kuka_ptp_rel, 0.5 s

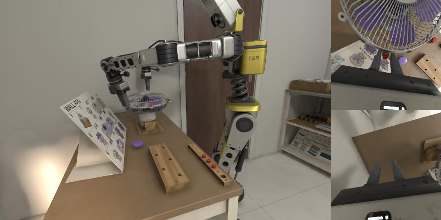R joints 87 5 -86 38 85 -91 -1, 599 -86 197, -1 0 -100, -56 83 0, 32. L joints 86 40 -90 49 104 -90 74, 552 316 181, -12 -24 -96, -90 43 1, 25. Torso joints 468. Base. Camera 101 1026 371, 30 -91 -28, -95 -30 -6

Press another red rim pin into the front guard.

R: PTP_REL {A1 -0.65, A2 -0.16, A3 -0.19, A4 -0.37, A5 -0.20, A6 0.68, A7 -0.20}
L: PTP_REL {A1 1.50, A2 2.07, A3 -2.66, A4 9.36, A5 -6.35, A6 3.88, A7 7.20}
SET_torso({t1 6.8})
